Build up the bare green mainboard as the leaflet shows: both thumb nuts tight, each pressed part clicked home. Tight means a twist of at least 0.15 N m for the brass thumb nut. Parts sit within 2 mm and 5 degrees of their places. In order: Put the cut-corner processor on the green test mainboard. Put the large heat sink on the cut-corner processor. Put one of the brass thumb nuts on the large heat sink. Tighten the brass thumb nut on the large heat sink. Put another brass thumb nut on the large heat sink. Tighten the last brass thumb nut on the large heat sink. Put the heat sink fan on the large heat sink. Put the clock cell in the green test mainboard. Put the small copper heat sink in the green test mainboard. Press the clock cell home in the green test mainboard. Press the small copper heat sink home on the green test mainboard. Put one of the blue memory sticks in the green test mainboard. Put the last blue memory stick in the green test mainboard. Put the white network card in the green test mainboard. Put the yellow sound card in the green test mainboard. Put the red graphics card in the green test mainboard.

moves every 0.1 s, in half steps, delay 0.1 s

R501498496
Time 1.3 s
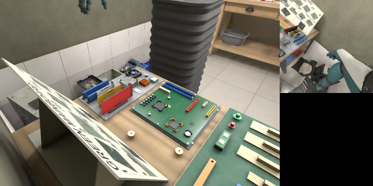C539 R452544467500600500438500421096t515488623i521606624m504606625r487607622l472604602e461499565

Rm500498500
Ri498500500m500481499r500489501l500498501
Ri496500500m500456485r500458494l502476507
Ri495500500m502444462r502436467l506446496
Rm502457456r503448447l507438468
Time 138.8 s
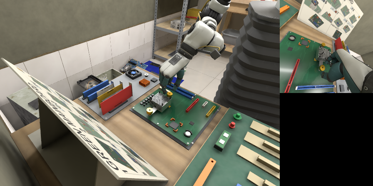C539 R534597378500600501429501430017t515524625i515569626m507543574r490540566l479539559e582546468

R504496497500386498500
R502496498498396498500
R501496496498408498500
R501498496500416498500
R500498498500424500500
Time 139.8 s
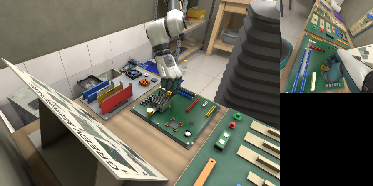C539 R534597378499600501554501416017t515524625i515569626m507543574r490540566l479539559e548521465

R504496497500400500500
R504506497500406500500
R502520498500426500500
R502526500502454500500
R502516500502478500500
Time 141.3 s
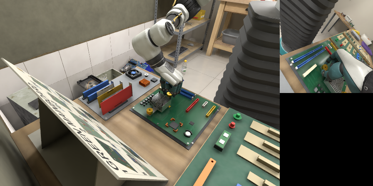C539 R534601377500600501593501462008t515530624i515563626m507544574r490540565l478539559e555537446

R502496500500550500500t502514496i503484495
R500496500500578502500t502514496m500500497r500500497l501501497
R500496502500596502500m500500497r500500497l501501497
R500498502500600500500t503513496m500500497r500500497
R500498502498590500500i501484495m500500497r500500497l500500498
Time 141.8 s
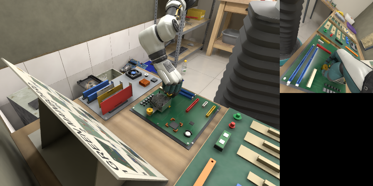C539 R534601378500600501550501413006t513532624i517562626m507544569r491540560l479540554e552527463

R500498500498584500500m500500497r500500497l500500498
R502496500500580502500
R502498500500580502500m500500497r499501498l500501498
R502496500500580502500
R502496500498582502500
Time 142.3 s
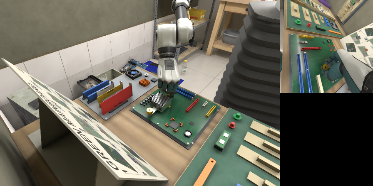C539 R534601377501600501487501401007t515532624i515563626m507544565r490541557l479541552e559527473

R502496500500590502500m500501498r500501499l500501499
R502498500500598502500
R500498500500610502500
R500496502500620502500r500502499
R500496502502626500500
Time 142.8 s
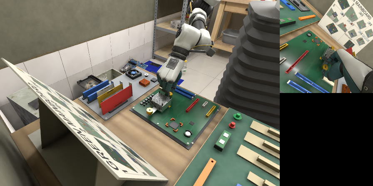C539 R534601377501600499417500444007t516531624i515562626m507545563r490542556l478542551e584547467

R502498500502628500500
R502498500502628500500
R502496500502626502500
R502496500502626500500
R502496500502622500500
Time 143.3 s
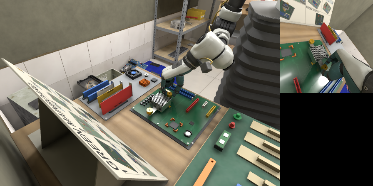C539 R534601377501600499406501534008t516531624i515562626m507545563r490543556l478542551e599560438

R504496499502590500500
R504496499502546500500
R502496502502512500500
hold
hold
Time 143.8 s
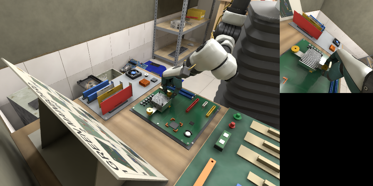C539 R534601378500600499427501568008t516530624i515561626m507545563r490543556l478542551e597560427

Rt500509498i501491497
Rt500502500i500498500
Rt500498500i500502500
Rt500497500i500504500
Rt500494499i500508499m500500502r500499501l500499501
R502496500t500494500r500499502
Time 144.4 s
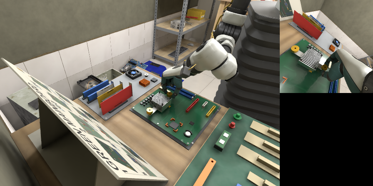C539 R534600378500600500426501568013t516527624i515566626m507545563r490543556l478541551e597560427

Rt500498500i500504500m500499507r500498506l500499504
Rm500498508r500499504l500499504
R502492498500494500500i500499500m499499507r500499503l501499506
R502478500500480500500m499500502r500498503
R502470500500458500500m500500502r500498503l501499504
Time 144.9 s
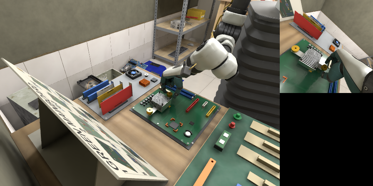C539 R534598378501600500421501562017t516525624i515569625m506543572r490540562l479539558e597560428

R502476500500426500500m500500502r500499503l500500502
R502490500500402500500t499500500
R502498500500388500500r500501501
R502498500498386500500m500501501r500501501
R502496500498386500500r500501501
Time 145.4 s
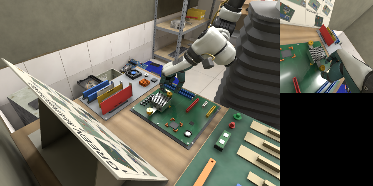C539 R534597378501600500401501486017t515525624i515569625m506543574r490540565l478539559e597558449

R502496500498386500500r500501501
R502498498500386500500
R503498495500386498500
R503498495500386498500
R502496498498392498500
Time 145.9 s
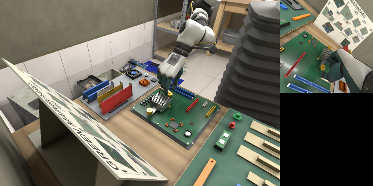C539 R534597378500600502445501416017t515525624i515569625m506544574r490540566l478539559e572538473

R502498498498404498500
R500498498498416498500
R500498498500422498500
R500496498500426500500
R500496498500426500500
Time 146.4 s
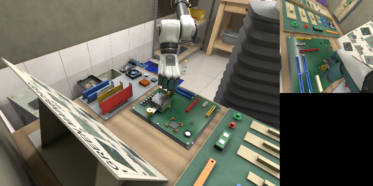C539 R534597378499600501518501402017t515525624i515569625m506544574r490541566l478539559e552519472

R500496498500424500500
R500496498502416498500
R504496497500408498500
R503496495500400498500
R504498497500398500500
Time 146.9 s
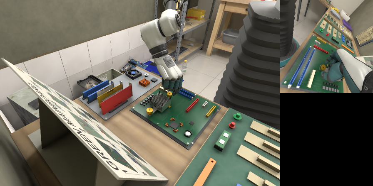C539 R534597378499600500573501432017t515525624i515569625m506544574r490541566l478539559e550526459

R504510497502412500500
R504524499502434500500
R502524500502462500500
R502512500
hold
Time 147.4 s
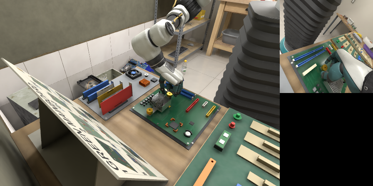C539 R534600377500600500596500473017t515525624i515569625m506544574r490541566l478539559e555538443

hold
hold
R502498500t500505500i500495500
R502498500500502500500
Ri500495500
R502498500500504500500t500504500i500495500
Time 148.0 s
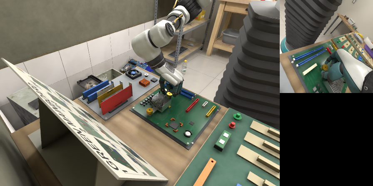C539 R534601377500600500596500472011t515529624i515565625m506544574r490541566l478539559e555538443

R502498500500506500500t500504500i500495500
R502498500500512500500t500502499i500497499
R502498500500530500500t501507498i501493498m500500498r500500499l501500499
R502498500500552500500t502512496i502488496m500500497r500500497l501500497
R500496502500578500500t502514496i502487496
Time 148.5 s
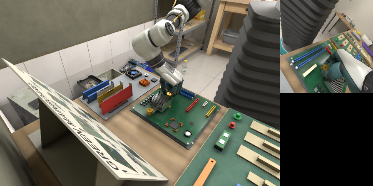C539 R534601377500600500589500455008t515530624i516563625m506544573r490541565l479539558e554536449

R500496502500596500500t502515496i502486495m500500497r500500497
R502496502500600502500t502514496m500500497r500500497l500500498
R502498500500596502500t502513496m500500497l500500498
R502498500500590502500t502512497m500500497r500500497l500501498
R502496500498584500500m500500497r499500497l500501498
